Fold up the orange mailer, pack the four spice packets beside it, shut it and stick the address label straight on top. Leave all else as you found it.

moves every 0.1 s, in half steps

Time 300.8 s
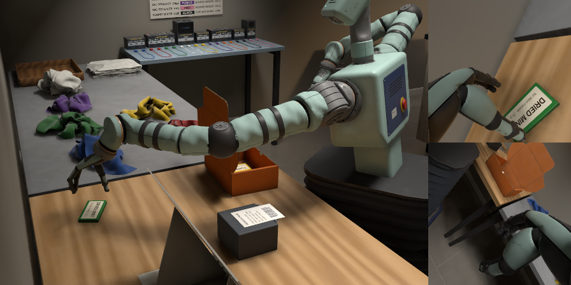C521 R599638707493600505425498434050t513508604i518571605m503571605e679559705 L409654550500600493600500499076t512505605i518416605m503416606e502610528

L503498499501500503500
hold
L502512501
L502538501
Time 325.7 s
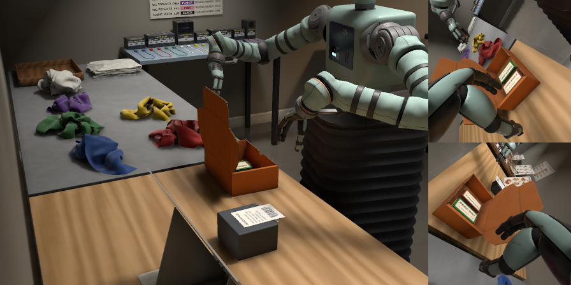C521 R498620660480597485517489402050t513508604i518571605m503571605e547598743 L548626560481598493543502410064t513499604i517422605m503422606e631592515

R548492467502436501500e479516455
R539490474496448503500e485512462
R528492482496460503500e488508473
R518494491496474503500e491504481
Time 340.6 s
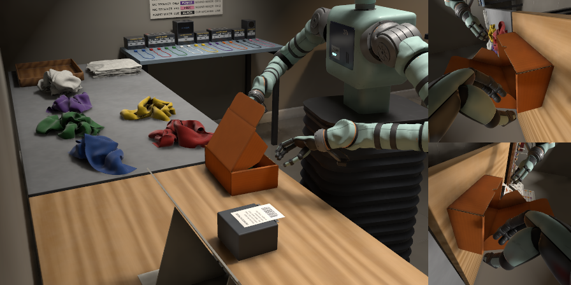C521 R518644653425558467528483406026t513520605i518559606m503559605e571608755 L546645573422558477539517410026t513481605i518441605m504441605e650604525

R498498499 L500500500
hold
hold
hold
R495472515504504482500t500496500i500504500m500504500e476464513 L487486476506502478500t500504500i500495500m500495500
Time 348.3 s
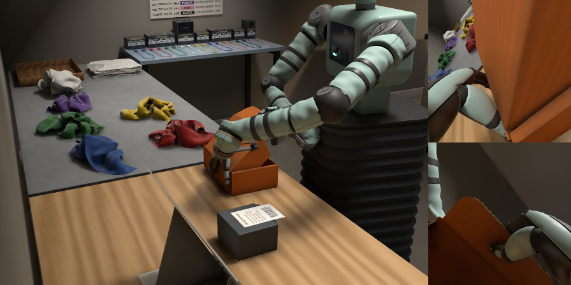C521 R533626608407508465493400497000t513536603i518546606m504547606e551619690 L500664585501600500542500409080t513511603i517410604m503410605e569592538

R493498501t500502499i500497499m500499499
R493492501502502496500t500499500i500501500m500501500 Li502499500
R495490502502502496500t500499500i500501500m500501500
R499488502502500496500t500498500i500501500m500502500 Lt502499501
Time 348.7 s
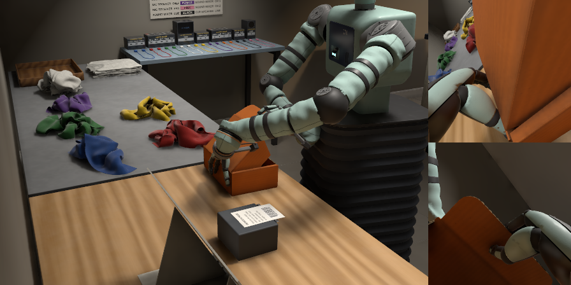C521 R533625608407511465490401496002t512534603i518549607m504548606e550618690 L500664585500600500541500409080t514510603i518409604m503410605e569592537

R501484503503500493500t500498500i500502499m500503500 Li502500500
R503484504503502488500t500494500i500506499m500506500
R505484504504502486500t501488501i500510498m500508500 Lt500500499i501500500
R505484504507500485500i500508499m500506500
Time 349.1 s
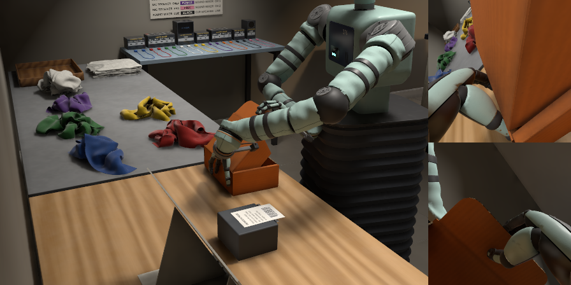C521 R533622609408520466481402493017t513526603i518556605m504555606e549617691 L500664585500600500541500409080t515509604i519411604m503410605e570591537

R501482503507500485500t500494501i500503500 Lt498501500i499499500
R499480502505500485500 Lt498502500
R497476501506500483500
R496474500507500481500i500499500 Li499500500
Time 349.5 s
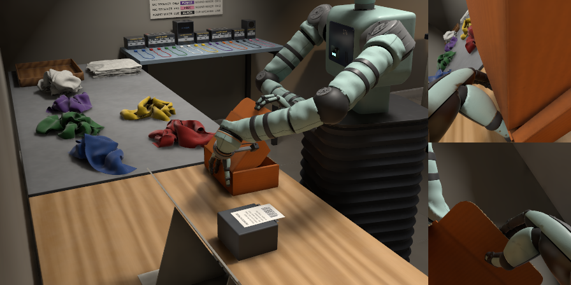C521 R533619609412534467468406488022t512522604i518557605m504557606e547616693 L500664585500600500541500409080t513511603i518410604m503410605e570592537

R494474499507500481500e485486500
R494474499506500483500
R496482498
R500492500501500498500
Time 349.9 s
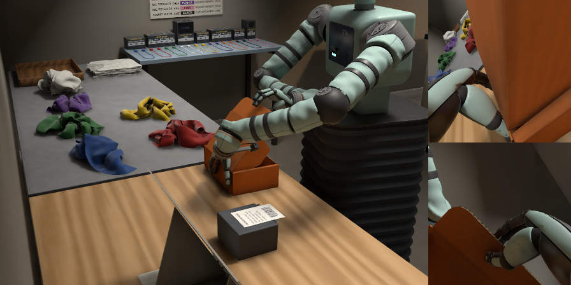C521 R531615608416544469459410484022t512522604i518557605m504557606e545614692 L500664585500600500541500409080t513511603i518410604m503410605e570592537

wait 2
R501496503500500500500t500504500i500495500m500494500
R501496503501500498500
R501496503502500496500t500504500i500495500m500494499
Rt500503500i500495500m500494499
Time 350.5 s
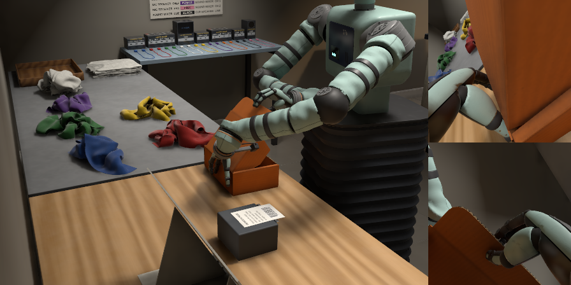C521 R531615608416545469458411484015t512525604i518553605m504552606e545613693 L500664585500600500541500409080t513511603i518410604m503410605e570592537

R501496503501500498500t500503500i500495500m500495500
R501496503500500496500t500503500i500495500m500496500
Rt500504500i500494500m500495500
R504494502501500498500t500504500i500494500m499495500
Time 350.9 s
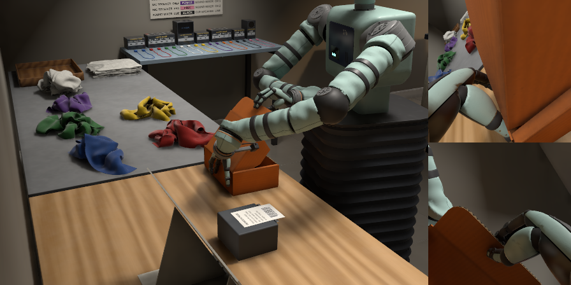C521 R531615608418547469456412483004t513529604i518546606m504546605e545614693 L500664585500600500541500409080t513511603i518410604m503410605e570592537

R504494502502500496500t500504500
R501494503t500501500m500500499
R496492500498500504500t501510497i499492497m501497498
R492488498498500510500t502520491i499487493m501494496
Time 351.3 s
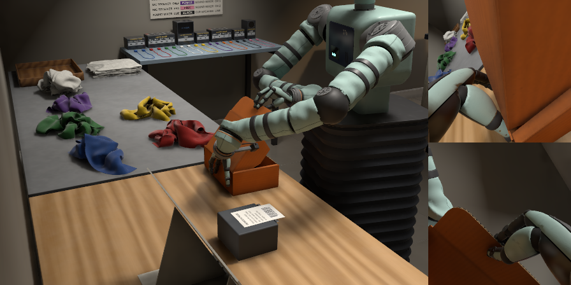C521 R531614608418548469455412483001t513530605i518543606m504544605e544613693 L500664585500600500541500409080t513511603i518410604m503410605e570592537

R492492498493500519500t503526487i498483491m500492496
R494498499489500528500
R499506502488500530500i497483492m501491496e499496493
R505512504489500528500
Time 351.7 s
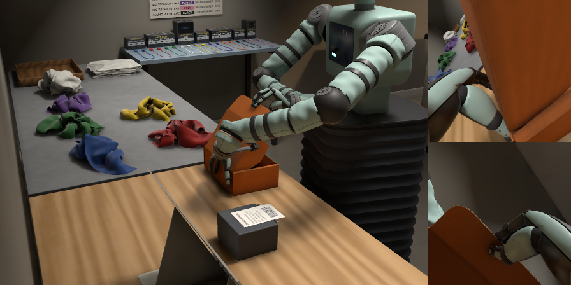C521 R529614607411531467472405489000t512533603i518543605m503543605e544612692 L500664585500600500541500409080t513511603i518410604m503410605e570592537

R510524507490500526500m501491495
R516532508492500523500
R511524505496500514500t503523489i498481490
Li501501500
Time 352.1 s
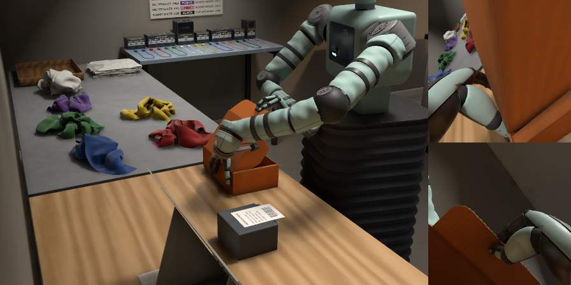C521 R532618608407514466487401495000t512533603i517543606m502543605e547616691 L501664585500600500541500409080t513511603i517411604m503410605e570592537

R496504500500500500500
Li502500500
R496504500 Li502498500
R496514500499500502500
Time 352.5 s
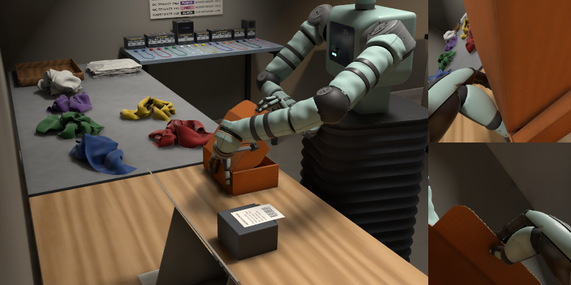C521 R532618608407513465488401495000t512533603i518543605m502543605e547616691 L500664585500600500542500409080t513511603i517411604m503410605e570592537

R496524500500500504500 Li502499500
R494528499500500504500t504522490m502490495
R494530499498500504500
R494530499e511508492
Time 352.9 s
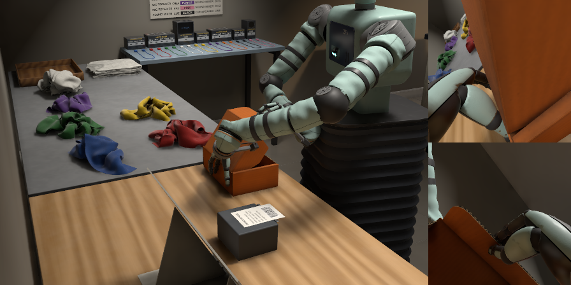C521 R532624609407509465492400497000t513533604i518542605m504543605e550618691 L500664585501600500542500409080t513511603i518410604m503410605e569592538

R495528497500502500500
R496516498
R497506501t503525488i498483492m500492496
R496502500501500498500 Lt500499500
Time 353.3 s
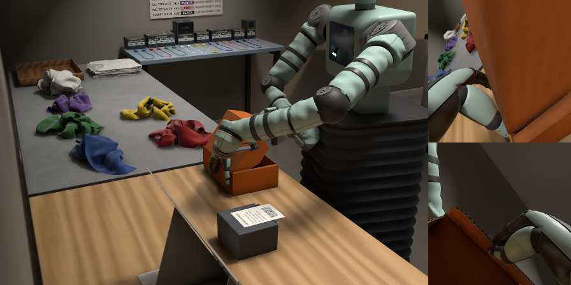C521 R532626608406508466493400497000t513531604i518542605m505543605e551619690 L500664585500600500542500409080t513511603i518410604m503410605e569592537

R496502500
Rt502520492i499487494m499493496
R496504500t501507498i500496498m499498499 Lt500501500
R496506500502500496500t500499500i501500500m499500500
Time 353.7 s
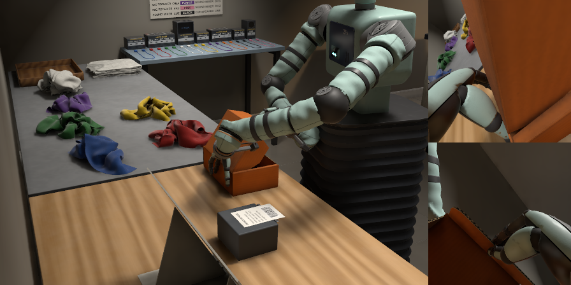C521 R532627608407508465493400497000t513531604i517543605m505543605e551619690 L500664585500600500542500409080t512510603i518410604m503410605e569592537

R497508501503500495500t500499500i501501500m500501500 Li502501500
R497510501t500498500i500502500m501502500
R499510502t500498500m501502500
R499512502502500496500t500495500i500506499m501506500
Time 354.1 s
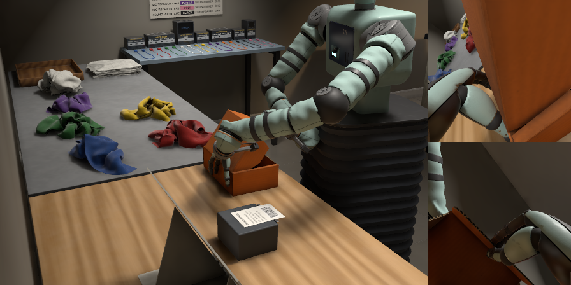C521 R532629608407510465491400496006t512528605i518546606m506547605e552620690 L500664585500600500542500409080t512511603i518413605m503410605e570592537

R499514502t500490500i500515499m499512500 Lt501500500i501498500
R499514502502502496500t500486500i500521498m499516499
R501516503503502493500t500486500i499523497m497518498 Li500498499
R501520503503500488500t500492500i499518497m496517498
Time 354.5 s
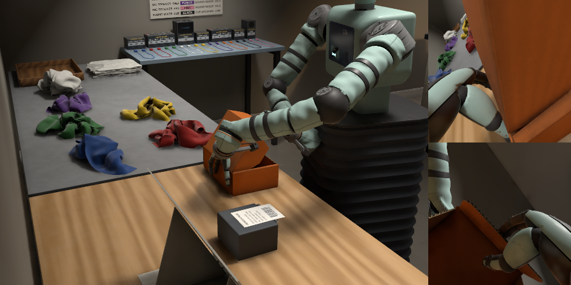C521 R533633608407514466487401494042t512514605i517570603m504568604e554621690 L500664585500600500542500409080t513511603i518411604m503410605e570592537

R501524503503500488500i500504500m496512498
R499524502503500488500i501495502m497505499
R499524502505500485500i501491503m499499501 Li501500500
R500524504506500483500i501489502m500496502e497500501 Li501501500
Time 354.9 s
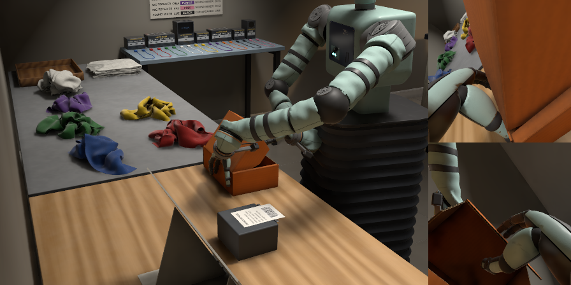C521 R533638608409522466479402492050t512512605i518574605m501576603e555623690 L500664585500600500541500409080t513511603i518411604m503410605e570592537

R501522503508500484500i500489501m502492502 Li501503501
R499520502507500485500i500490501m502492502 Li501503501
R499514502i500491500 Li501503501
R499506502503500495500i500492500m501497500 Li501504501
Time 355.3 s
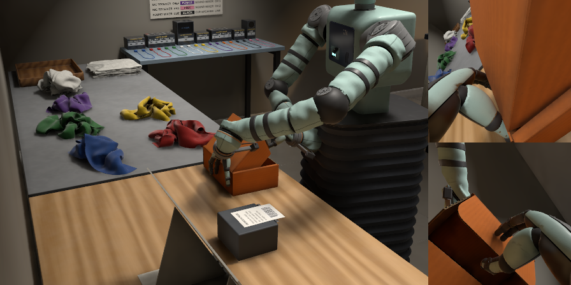C521 R533642609411531467471405489042t512512605i518566606m503567606e555623691 L500664585500600500541500409080t513511603i518415605m503410605e570592537

Ri500493499 Li501504501
hold
Li501503501
Ri500497499
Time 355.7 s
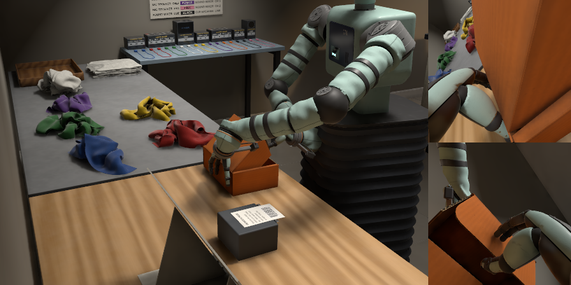C521 R533643609411532467470405488040t512512605i518564606m504566605e555623691 L500664585500600500542500409080t513511603i518418606m503410605e569592537

Li500503501
Ri500498500
Ri499499500
Li501501500
Ri499500500
Ri500501500 Li501500500
hold
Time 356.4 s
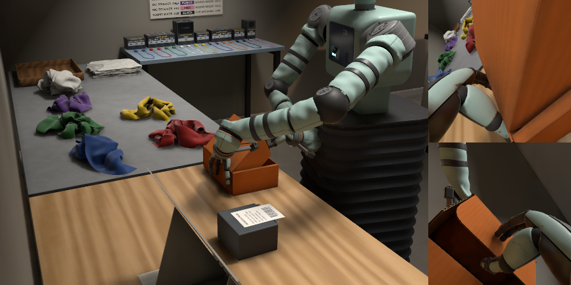C521 R533643608411532467470405488041t512512605i517565605m504566605e555623691 L500664585500600500541500409080t513511603i517420606m503410605e569592537

Ri500501500 Lt499500500i501499500
hold
hold
hold
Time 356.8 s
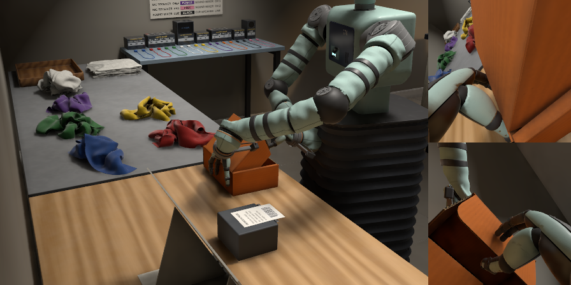C521 R533643609411532467470405488042t512512605i518567605m504566605e555623691 L500664585500600500541500409080t513511603i517419606m503410605e569592537

R507478510502498492500
R515456516505494485500
R526446521509494480500
R534444522510498478500e485488524
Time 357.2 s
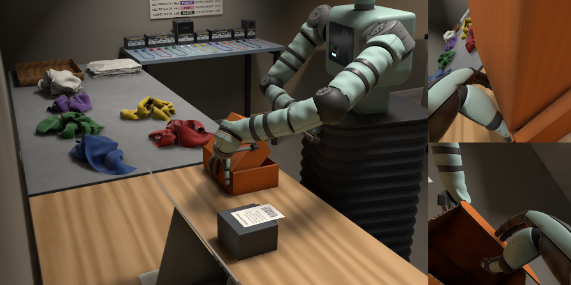C521 R537636611416542465461409483042t512512605i517566605m504567605e551620696 L500664585500600500541500409080t512511603i518419606m503410605e570592537

R541444521509500476500i500501500e495496515 Li501500500
R539444516510500474500
R519444507513500473500
R496442498513502471500
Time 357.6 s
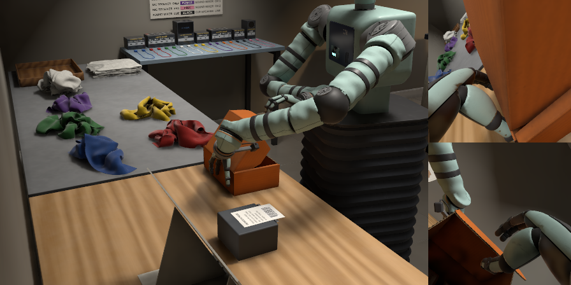C521 R543623614429564470441423475042t512512605i517567605m504566605e551620698 L501664585500600500541500409080t512511603i518419606m503410605e570592537

R477440492512502470500e492494483 Li500498500
R467442489512500470500e489488477 Li499495499
R465454486512500470500 Li499494498
R465470486512500470500 Li499495498
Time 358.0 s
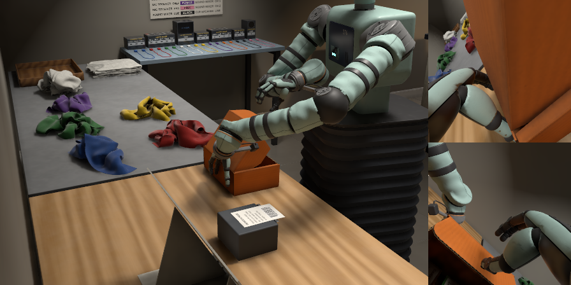C521 R536613611446581478425442469042t512512605i517567605m504566605e551619693 L500664585500600500541500409080t512511603i518414605m503410605e570592537

R466484488512500470500 Li500496499
R466494488513500471500
R464502488513500471500e497490474
R464508488513500468500e494488475
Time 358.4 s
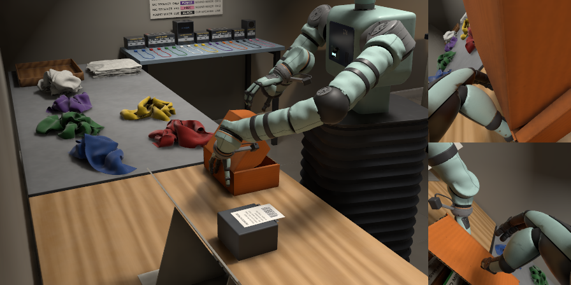C521 R529614608468594487414465464042t512512605i517567605m504566605e551619687 L500664585500600500541500409080t512511603i518410604m503410605e570591537

R463518489513500468500e494488480
R465526490511500472500e492488483
R480516495506500483500
hold
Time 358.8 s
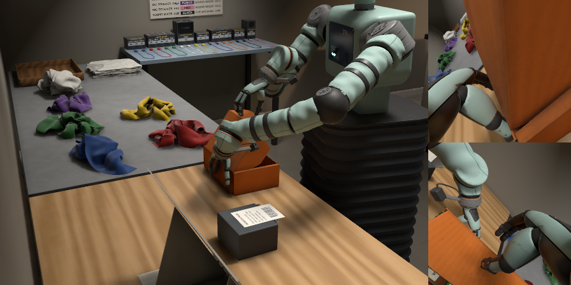C521 R523618606484599493409483462042t512512605i517567605m504566605e551617683 L500664585500600500541500409080t512511603i518411604m503410605e570592537

hold
hold
hold
R505512504502500496500
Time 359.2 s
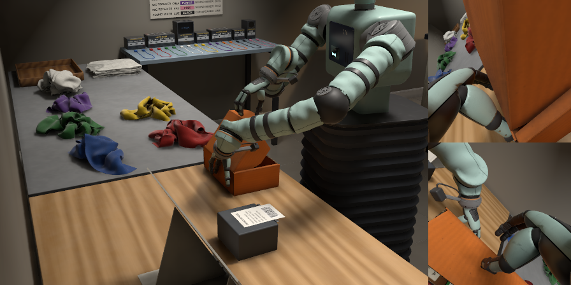C521 R524619606485599493409483462042t512512605i517567605m504566605e551617683 L500664585500600500541500409080t512511603i518411604m503410605e570591537

R509528504503498495500
R505534504502498496500
R499534502
R496536500
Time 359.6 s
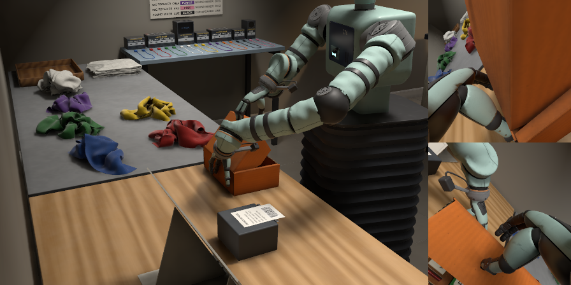C521 R524627606487599495409486461043t512511605i517567605m504566605e551618686 L501664585500600500541500409080t512511603i518411604m503410605e570592537

R497536501498500504500e491498520
R499536502497500505500e492498523
R503536504497500507500t500503499e496502522
R506538505495500511500t501504499e499506526
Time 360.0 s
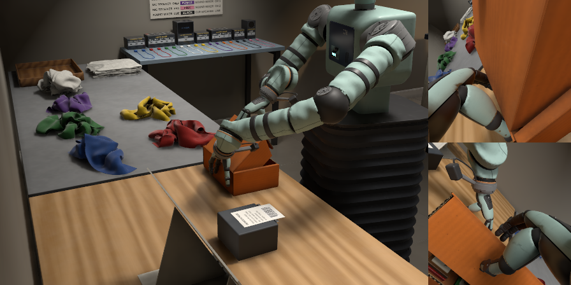C521 R524634606484598493410482461045t512509605i517567605m504566605e550618690 L500664585500600500541500409080t512511603i518411604m503410605e570592537

R510538507492500518500t501505499e503508528
R514536509488500525500t501506500e505510531
R515532509487500527500t501507500e506510529
R513518506492500518500t500507500i500497500m500499500e503504517
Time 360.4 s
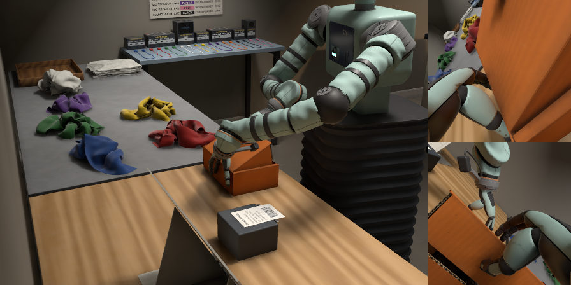C521 R527642608466593486414464463044t513510604i517567605m504567605e552621696 L500664585500600500541500409080t512511603i517411604m503410605e570592537

R505506503t500508500i500495500m500498500e501500507
Rm500497500
hold
Ri500497500m500498500 Li501500500
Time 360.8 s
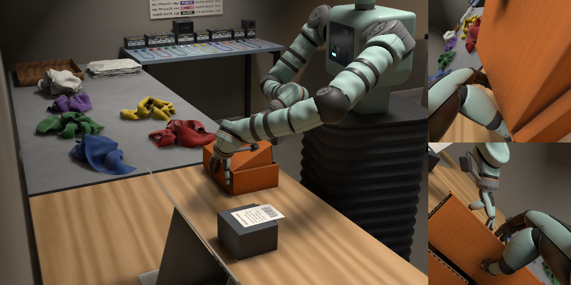C521 R527643608465593485415462463042t513510604i517565605m504566605e552621697 L500664585500600500541500409080t512511603i517411604m503410605e570592537

R506508505495500511500
R517520510488500525500t500505500i500499500m500499500
R518520508488500525500t500504500 Li501500500
Rt500502500i500499500
